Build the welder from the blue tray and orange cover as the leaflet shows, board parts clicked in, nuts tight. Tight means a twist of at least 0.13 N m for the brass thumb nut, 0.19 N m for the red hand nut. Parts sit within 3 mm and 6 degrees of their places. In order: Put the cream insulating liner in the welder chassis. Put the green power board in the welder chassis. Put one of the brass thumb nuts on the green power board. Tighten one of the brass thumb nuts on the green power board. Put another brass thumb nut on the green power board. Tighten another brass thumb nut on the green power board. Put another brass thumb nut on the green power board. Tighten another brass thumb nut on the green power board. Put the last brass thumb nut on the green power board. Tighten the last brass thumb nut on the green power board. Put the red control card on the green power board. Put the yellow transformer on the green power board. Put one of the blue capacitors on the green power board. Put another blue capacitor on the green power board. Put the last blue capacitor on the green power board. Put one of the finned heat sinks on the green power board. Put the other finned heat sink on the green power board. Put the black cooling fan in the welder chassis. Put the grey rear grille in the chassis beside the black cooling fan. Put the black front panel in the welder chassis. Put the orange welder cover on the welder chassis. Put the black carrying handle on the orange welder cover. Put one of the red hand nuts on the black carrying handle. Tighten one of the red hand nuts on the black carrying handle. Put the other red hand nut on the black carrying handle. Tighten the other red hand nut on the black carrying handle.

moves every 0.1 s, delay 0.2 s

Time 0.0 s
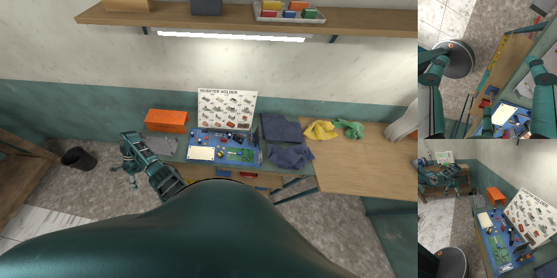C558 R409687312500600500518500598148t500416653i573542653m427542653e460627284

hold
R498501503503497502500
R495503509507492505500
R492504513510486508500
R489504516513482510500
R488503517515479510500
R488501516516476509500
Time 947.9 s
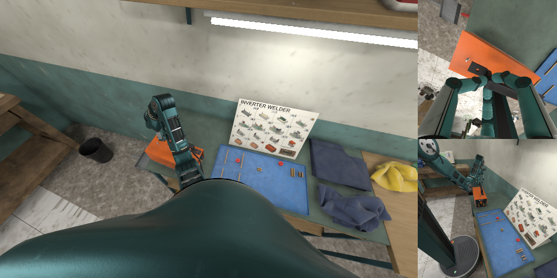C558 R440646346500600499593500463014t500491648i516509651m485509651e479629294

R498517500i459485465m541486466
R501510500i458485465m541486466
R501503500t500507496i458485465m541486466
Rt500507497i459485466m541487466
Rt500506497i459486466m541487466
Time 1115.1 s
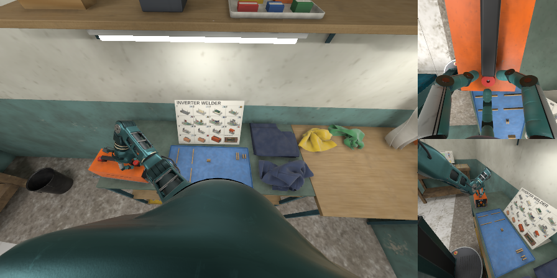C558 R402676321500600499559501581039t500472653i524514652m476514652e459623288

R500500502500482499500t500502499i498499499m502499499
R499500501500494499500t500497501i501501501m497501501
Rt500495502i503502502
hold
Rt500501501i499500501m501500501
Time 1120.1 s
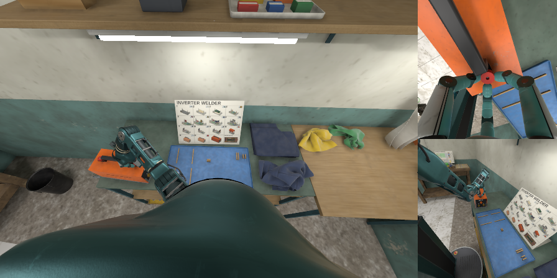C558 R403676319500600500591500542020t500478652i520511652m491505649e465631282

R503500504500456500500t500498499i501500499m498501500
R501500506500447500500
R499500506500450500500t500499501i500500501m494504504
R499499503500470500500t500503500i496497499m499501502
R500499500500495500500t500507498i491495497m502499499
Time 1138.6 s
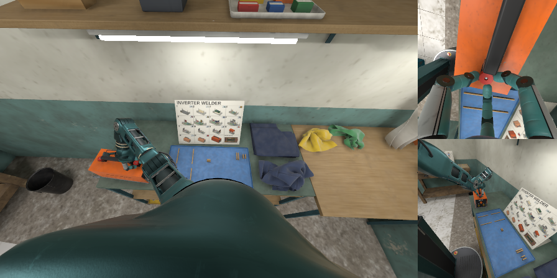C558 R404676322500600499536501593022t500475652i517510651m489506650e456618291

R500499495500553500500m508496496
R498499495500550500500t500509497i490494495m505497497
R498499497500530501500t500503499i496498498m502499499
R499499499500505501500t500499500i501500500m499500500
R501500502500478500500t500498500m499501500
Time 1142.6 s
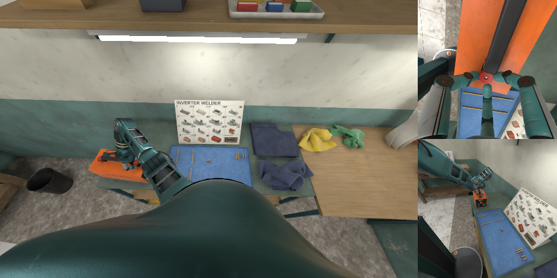C558 R403676322500600499534501594025t500473652i519511651m489507650e456618292

R500500496500544500500t500505498i495497498m508496497
R500500495500552500500t500510495i489494494m514492493
R498499495500550500500t500512495i487492493m515492492
R498499497500530500500t500508497i492495496m505497497
R499499500500505501500t500502499i499500499m493504502
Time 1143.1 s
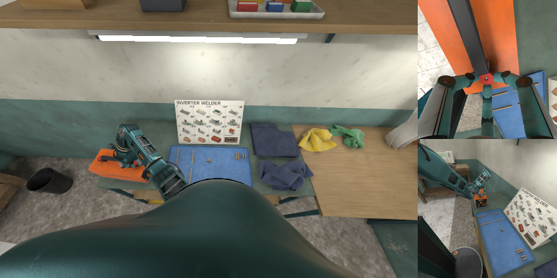C558 R403676321500600500584500554019t500476652i517510651m491505649e463628285

R501499502500478500500t500498501i504502501m486508504
R502499505501457500500t500497501i505503501m486508504
R501500506500447500500
R501500505499450500500i499500501m500500501
R500499503499470500500t500504499i497498499m504498499
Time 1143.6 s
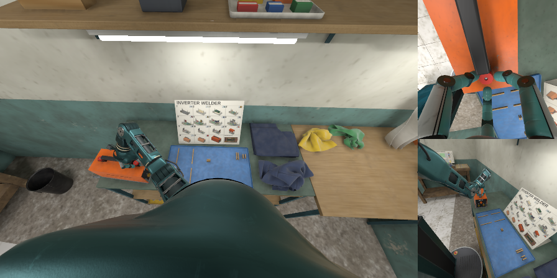C558 R403676321500600500574500568030t500474653i520512652m481511651e462627286

R500500500500495500500t500508497i491495496m509495496
R501500497501522500500t500513495i487492493m513492493
R501499496500544500500t500514494i487492493m513492493
R500499496500553500500i487493494
R499499496500551500500t500509497i490494496m504498499
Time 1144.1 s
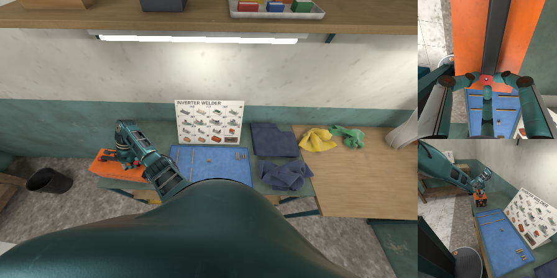C558 R404676322500600500548500588023t500476652i517510650m486508649e458621290

R499499497500531501500t500503499i497498499m499500500
R500499499500505501500t500499500i501500500m498501501
R501500502500478500500t500499500i501501500m497502501
R501500505500457500500
R501500506500448500500m498501500
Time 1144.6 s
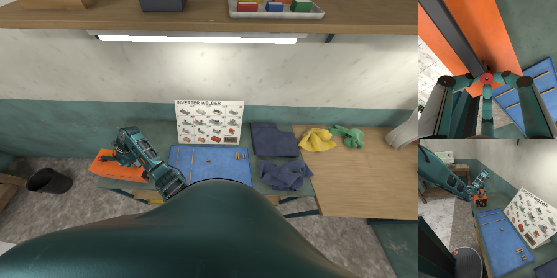C558 R403676320500600500589500546022t500475652i518511651m490506647e465631282

R501500505500450500500t500499500i500500501m493504504
R500499503499470501500t500504499i498499500m496502503
R500499500499495500500t500509497i492496497m503498500
R501499498500522500500t500514495i486492493m512493494
R501499496501543500500t500511496i489494495m510494495
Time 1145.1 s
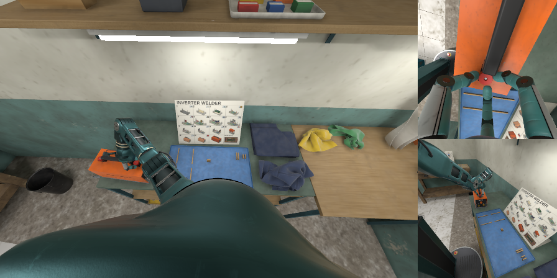C558 R404676322500600499536501593026t500474652i518510651m484509651e456618292

R500499495500553500500t500511495i488493494m507496496
R498499495500551500500t500509496i491495495m504498498
R498499497500531501500t500503499i497498498m501499499
R499499499500506501500t500499500i501500500m499500500
R501499502500478500500t500498500m498501500
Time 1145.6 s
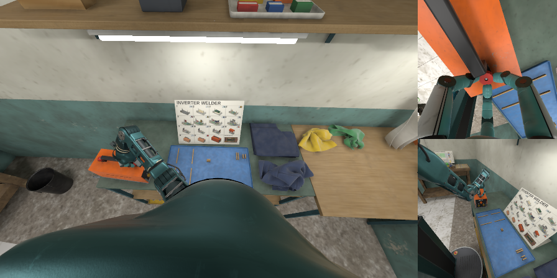C558 R403677320501600499591500542019t500477652i517510651m491505648e464630283

R501500505501456500500t500498500i501500500m498501500
R501500506500447500500t500499500
R501500505499450500500i500500501m492505505
R500499503499470500500t500505499i497498499m498501503
R500499500500495500500t500510497i490494496m505497499
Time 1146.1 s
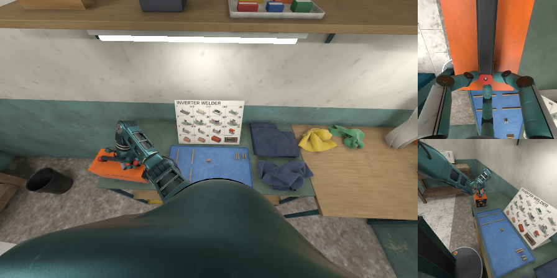C558 R404676322500600500550500587024t500473652i519511651m489506648e459623289

R501499497500523500500t500514494i486492492m513492492
R501500496500544500500t500508497i492495496m507496496
R500499495500552500500t500506498i494496497m500500499
R498499495500550501500t500505498i495497498
R498499497500531501500t500502499i498499499m501500500
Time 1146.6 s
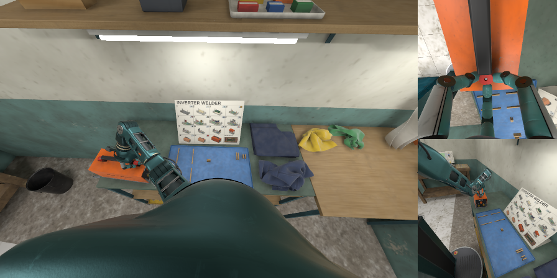C558 R404677321501600499572500570019t500476652i516509651m491505648e460624288

R499499499500505500500t500499500i500500499m501500500
R500500502501477500500i500500499m499500500
R501500505500456500500t500498500i500500499
R501500506500448500500
R501500505500450500500
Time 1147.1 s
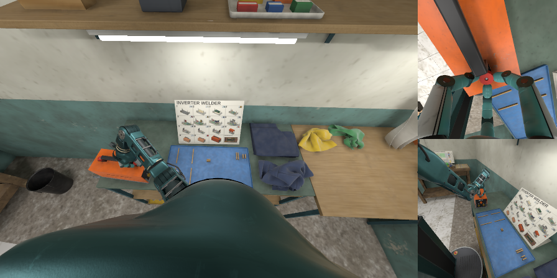C558 R403676321500600500580500560022t500475652i518510651m490506648e464630284

R500499502499469500500
Rt500501499
R501499500500499500500
R501500500
hold
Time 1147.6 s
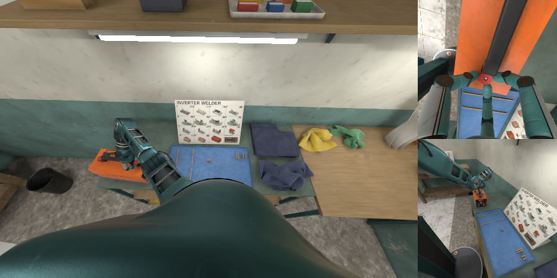C558 R403676322500600499534501594023t500473652i518510650m490506648e456617292

hold
R502500499t500498500i502501500m498501500
R503500498
hold
Rt500501500
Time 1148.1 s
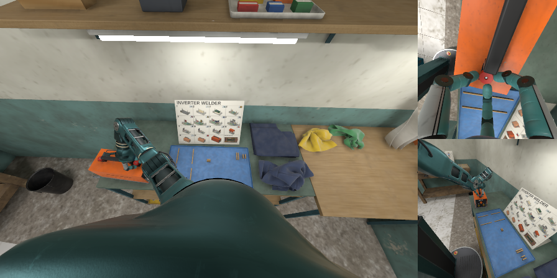C558 R404676322500600499534501594025t500472651i519511651m489506648e456618292

Rt500503500
hold
Rt500500501i501501502m494504504
R500499500500501500500t500503501i499500502
R501499499500505500500
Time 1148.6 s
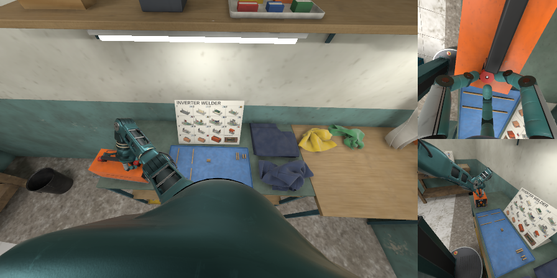C558 R404676322500600499534501594026t500474651i520512651m488507648e456619291

R501500497500524500500t500504500i497498500
R500500496500544500500t500502499i496498498m502499499
R499500495500552500500t500507497i491495496m510494496
R498500495500549500500t500509496i489493494m512493494
R498500497500530500500t500506498i493496497m506497498
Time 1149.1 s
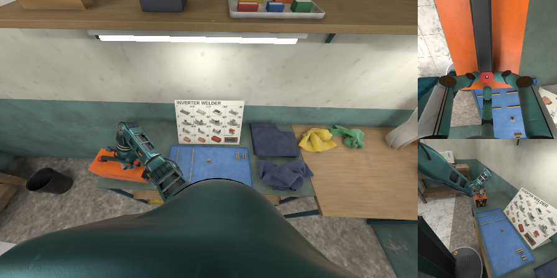C558 R404676321500600499572500569027t500476652i519511652m483510652e461625287

R499499500500506501500t500501500i500500499m494504502
R501500503500478500500t500497501i504502501m486508505
R502500505501456500500t500497501i505503501
R501500506500447500500t500497500
R500500505499450500500t500501500i499499501m501500501
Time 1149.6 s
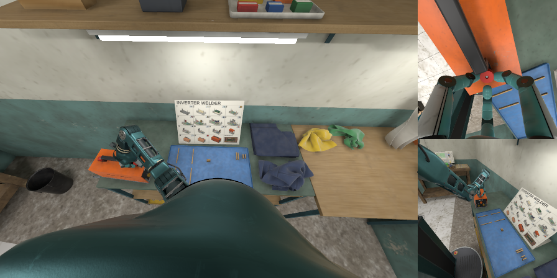C558 R404676320500600499586500552025t500476652i519511651m485508650e464630283

R500499502499470500500t500504499i497498499m504498499
R500499500500494500500t500509497i491495496m509495496
R500499498500522500500t500513495i486492493m514492493
R501499496500544500500
R500499495500553500500t500509497i491495496m505497498
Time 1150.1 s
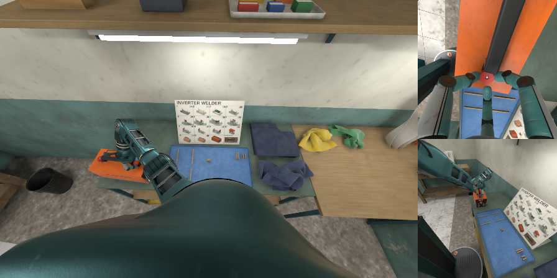C558 R404676322500600500541500591025t500477652i519511651m485509650e457619291

R499499495500550500500t500507497i493496497
R499499497500530501500t500502499i497498499m498501501
R500499500500506501500t500499500i500500499m497502501
R502500502501478500500t500498500i501500500m496502501
R502500505501457500500t500498500i501501500
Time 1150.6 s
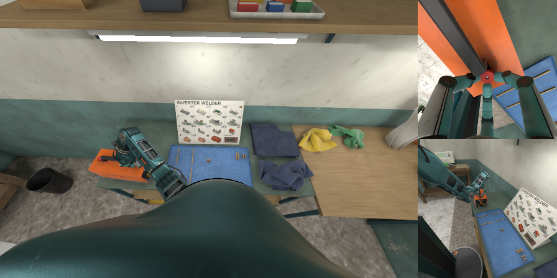C558 R404676320500600499592500540019t500477652i519511651m492505647e466632281

R501500506500448500500m498501500
R500500505499450500500t500501500i502501501m493504504
R500499503499470500500t500506498i495497499m499500502
R500499500500495500500t500511496i489493495m506496498
R500499497501523500500t500513494i485491492m513493493
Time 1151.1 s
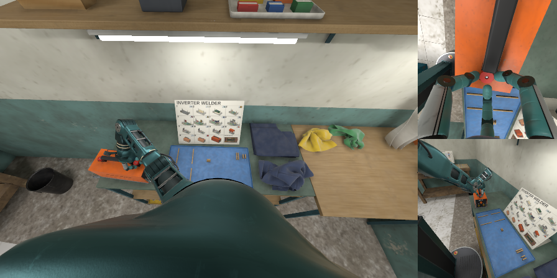C558 R404676322500600499538501593027t500475652i520512652m486508650e458621290

R501499496500544500500t500508497i492495496m506497497
R500499495500552500500t500504499i495497498m498501502
R499499495500550500500i496497498m497502502
R499499497500530501500t500502499i498499499m499500500
R500499500500505501500t500500499i500500499m502499498
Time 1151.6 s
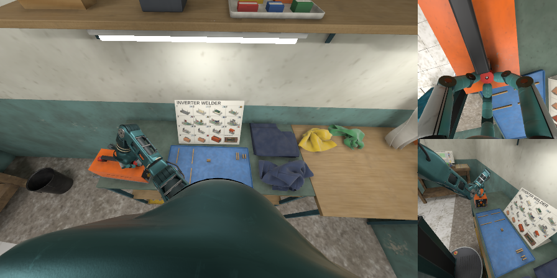C558 R404676320501600500584499554019t500477652i518511651m492505648e463628285

R501500503500478500500t500499499i500500499m501499498
R502500505501457500500t500499499i501501499m499500499
R502500506500448500500i501501500
R500500505500450500500t500499500i502501501m492505505
R499499503499470500500t500503500i497498500m496502504
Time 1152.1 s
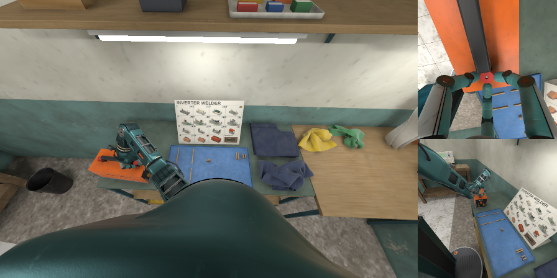C558 R404676321500600500566500575021t500475651i520511651m492505646e462627286

R500499500499495500500t500507498i492495497m501499501
R501499498500522500500t500510497i488493495m509495496
R501500496501544500500t500507498i492495497m507496497
R500500495500553500500t500506498i493496497m503498499
R499499495500550500500t500505498i495497498
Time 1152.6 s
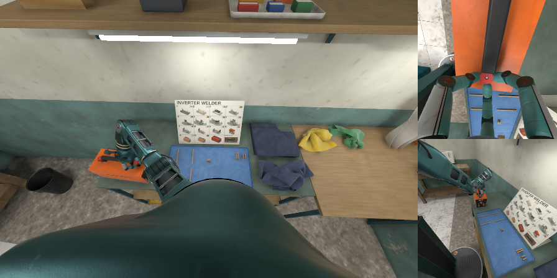C558 R404676321500600499548500588020t500477651i518510651m491505649e459621290

R499500497500530501500t500502499i498499499m500500499
R500500499500506501500t500499500i500500499m499500500
R501500502500478500500t500498500i501500500m498501500
R502500505501457500500t500498500
R501500506501448500500i501500500m498501500
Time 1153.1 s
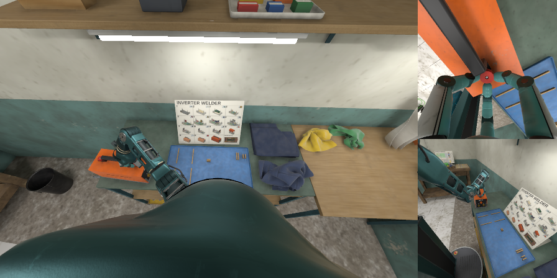C558 R404676320500600499589500546020t500476652i519511651m492504648e465632281

R500500505500450500500i501501501m494503504
R499499502499470500500t500505499i496498499m499500502
R500499500499495500500t500509497i491495496m503498498
R501499498500523500500t500509497i489493495m509495495
R501499496500544500500t500503499i495497498m503498499
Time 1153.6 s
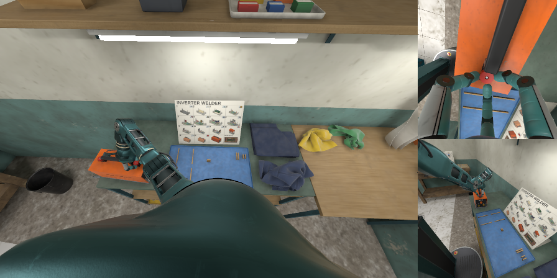C558 R404676322500600499535501594023t500476651i519511651m489507650e457619291

R500499495500552500500t500503499m500500501
R498499495500550500500
R498499497500530501500t500502499i498499499m500500499
R500500499500505501500t500500499i500500499
R501500502501478500500t500499500i501500500m499500499
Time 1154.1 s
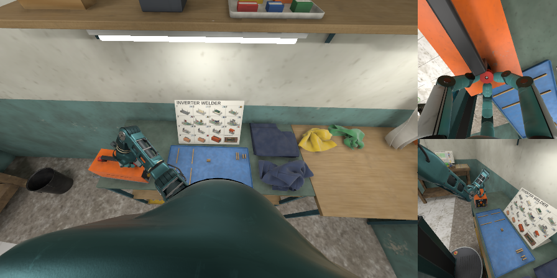C558 R404676320500600499591500542019t500476651i518510651m492504649e464631282

R502500505501457500500t500498500m498501500
R501500506500448500500t500499500
R500500505499450500500
R500499502499469500500
R500499500500489500500
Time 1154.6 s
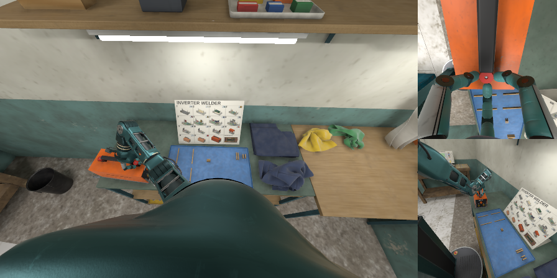C558 R404677321500600500558500581022t500474651i519511651m491505648e460624288

hold
Rt500502500i500500499
Rt500503500
Ri499499499
R500500500500501500500t500502501i502501501m491505505
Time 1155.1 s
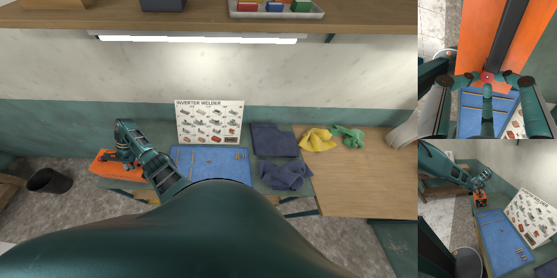C558 R404676322500600500533500594023t500475651i520512652m491505648e456618292

R500500500500502500500t500500501i499500500m495503503
R500500499500514500500t500504498i493496498m502499500
R500500498500535500500t500505497m507496497
R500500496500549500500t500503498i495497498m504498498
R499500495500553500500t500506498i495497498m503498499
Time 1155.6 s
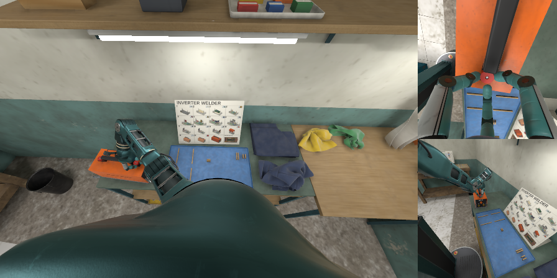C558 R404676322500600500549500587023t500477652i519511651m488507650e457620291

R498499496500541500500t500503499i498499499m500500501
R499499498500518501500t500501500i501500500m499501501
R501500501500491501500t500499500m497502501
R502500504500466500500t500498500i501501500m497502500
R502500506500451500500
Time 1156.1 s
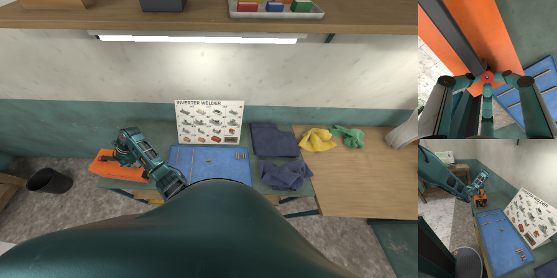C558 R404676320500600499591500541021t500477652i520511651m491505649e465632281

R501500506500446500500
R500500503500459500500t500499500i501500501m495503503
R499499501500482500500t500504499i496497499m501499501
R500499499500509500500t500509497i489494496m506496497
R501499497500534500500t500513495i485491492m512493492
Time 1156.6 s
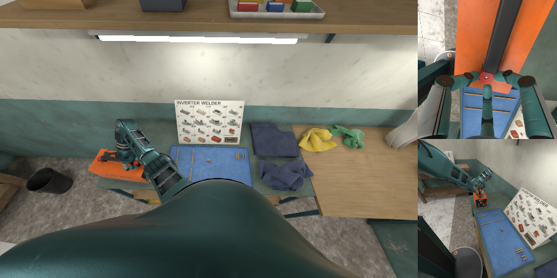C558 R404676322500600500536500593027t500474652i521512652m486508651e457620291

R501500495500549500500t500509497i490494495m509495495
R499500495500554500500t500510497i489494495m506497498
R498499496500542500500t500505499i495497498m502499500
R499499498500519501500t500500499i500500501m499500500
R500500501500491501500t500499500i501500500m498501500
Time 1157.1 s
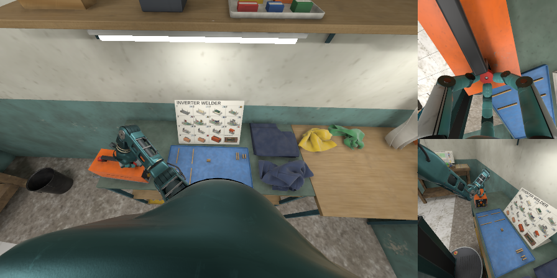C558 R404676320501600500588500547017t500477652i517510651m493504648e464630283

R501500504500465500500t500498500i501501500m498501500
R501501505500451500500t500499500m498501500
R501500506500447500500i500500499
R500499504500459500500t500504499i496498499m498501502
R500499501499481500500t500509497i490494496m504498499
